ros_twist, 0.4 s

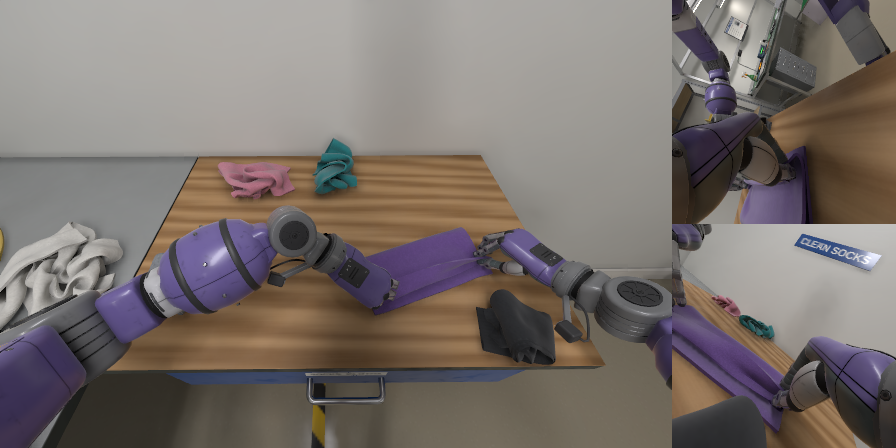R 474 -305 829, 46 26 -85, 74 42 53, 0, tips 16 37 126, 17 53 126, 4 49 125, -12 47 122. L 395 -81 827, 31 -42 -85, 69 71 -10, 0, tips 19 -41 125, 16 -54 126, 4 -45 124, -13 -47 122. Base. Head 0 50. Camera 166 0 1302, 64 0 -77, 0 -100 0

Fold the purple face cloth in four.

right_twist: {linear: {x: 0.027, y: 0.011, z: 0.041}, angular: {x: -0.02, y: 0.03, z: 0.00}}
right_gripper: {position: 0.000}
right_thumb: {thumb_x: 0.000, thumb_y: 0.000, thumb_z: 0.000}
right_index: {index_x: 0.000, index_y: 0.000, index_z: 0.000}
right_middle: {middle_x: 0.000, middle_y: 0.000, middle_z: 0.000}
right_ring: {ring_x: 0.000, ring_y: 0.000, ring_z: 0.000}
left_twist: {linear: {x: 0.026, y: 0.010, z: 0.041}, angular: {x: 0.00, y: 0.00, z: 0.00}}
left_gripper: {position: 0.000}
left_thumb: {thumb_x: 0.000, thumb_y: 0.000, thumb_z: 0.000}
left_index: {index_x: 0.000, index_y: 0.000, index_z: 0.000}
left_middle: {middle_x: 0.000, middle_y: 0.000, middle_z: 0.000}
left_ring: {ring_x: 0.000, ring_y: 0.000, ring_z: 0.000}
cmd_vel: {linear: {x: 0.000, y: 0.000}, angular: {z: 0.000}}
head: {pan: 0.00, tilt: 0.00}
